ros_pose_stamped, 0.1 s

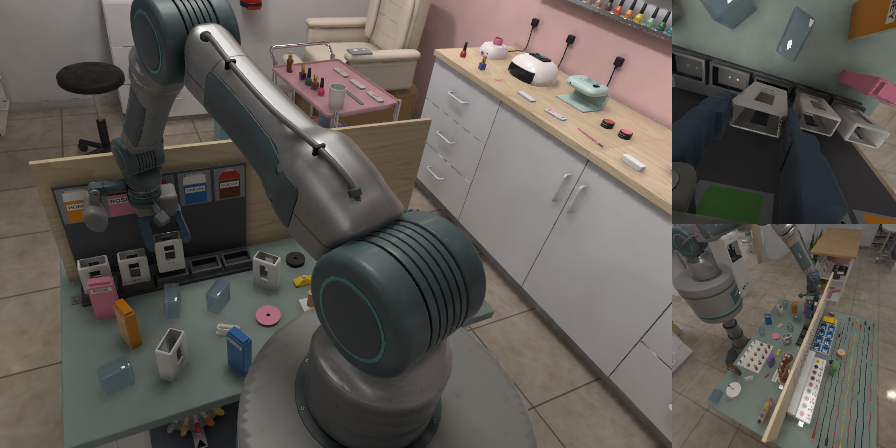R 679 -82 130, 6 -3 -100, 40 92 0, 60. Base. Camera -98 290 878, 46 -62 -63, -74 -67 12
pose: {position: {x: 0.6789, y: -0.0818, z: 0.1296}, orientation: {x: 0.205, y: 0.978, z: -0.008, w: 0.035}}
gripper: {position: 0.0601}
base: {forward: 0.0000, left: 0.0000, turn_left: 0.000}

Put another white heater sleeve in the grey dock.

pose: {position: {x: 0.6790, y: -0.0818, z: 0.1276}, orientation: {x: 0.205, y: 0.978, z: -0.009, w: 0.035}}
gripper: {position: 0.0543}
base: {forward: 0.0001, left: 0.0001, turn_left: 0.000}
